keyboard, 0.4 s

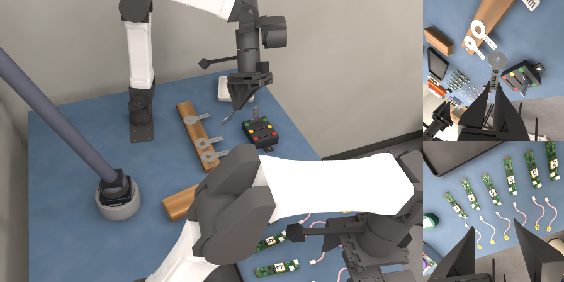R 215 619 289, -1 100 2, -13 -2 99, 75. L 66 623 741, 8 86 -50, 62 35 70, 14. Camera 740, 0 71 70, 100 0 0

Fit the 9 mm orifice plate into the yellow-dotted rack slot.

L> d40 r13 w2 k4 e15 l18 x10
